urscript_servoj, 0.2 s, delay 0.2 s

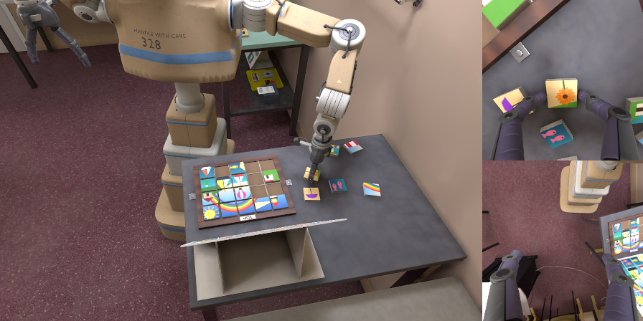R joints 153 16 -122 91 -84 58 60, 351 -209 434, 0 0 -100, 0 100 0, 126, tips 0 -74 146, 0 74 147. L joints 83 74 -110 91 -63 -2 93, 303 521 21, -1 0 -100, -97 25 1, 52, tips 0 34 146, 0 -34 147. Torso joints 533. Base. Camera 1008 372 860, -65 -10 -75, -14 99 -1
servoj([2.6723, 0.2763, -2.1271, 1.5826, -1.4700, 1.0178, 1.0498]) # right
rq_move(0) # right
set_thumb([0.000, -0.074, 0.146]) # right
set_index([0.000, 0.074, 0.147]) # right
servoj([1.4466, 1.2847, -1.9199, 1.5885, -1.0925, -0.0435, 1.6206]) # left
rq_move(150) # left
set_thumb([0.000, 0.034, 0.146]) # left
set_index([0.000, -0.034, 0.147]) # left
set_torso([0.533])
set_base([0.000, 0.000, 0.0000])

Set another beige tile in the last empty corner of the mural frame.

servoj([2.6721, 0.2752, -2.1274, 1.5815, -1.4702, 1.0182, 1.0493]) # right
servoj([1.4328, 1.2778, -1.9222, 1.5740, -1.0757, -0.0420, 1.6186]) # left
rq_move(191) # left
set_thumb([0.000, 0.025, 0.144]) # left
set_index([0.000, -0.021, 0.144]) # left
set_base([0.000, 0.000, -0.0004])
